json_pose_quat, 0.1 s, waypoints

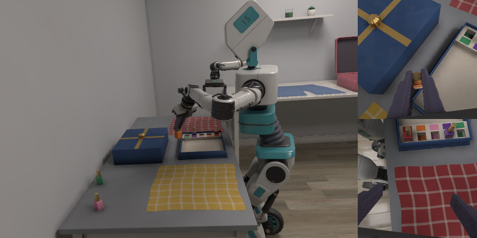R 340 -244 176, 0 39 -92, 100 0 0, 128. L 444 232 164, 47 -28 -84, -53 -85 -1, 16. Base. Camera -50 1553 648, 33 -90 -29, -94 -32 -8
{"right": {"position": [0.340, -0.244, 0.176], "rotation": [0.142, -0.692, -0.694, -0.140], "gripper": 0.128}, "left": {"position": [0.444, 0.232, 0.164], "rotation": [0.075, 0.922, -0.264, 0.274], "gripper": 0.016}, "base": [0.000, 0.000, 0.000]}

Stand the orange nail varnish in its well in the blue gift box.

{"right": {"position": [0.340, -0.244, 0.175]}, "left": {"position": [0.406, 0.148, 0.164], "rotation": [0.110, 0.879, -0.382, 0.262], "gripper": 0.009}}
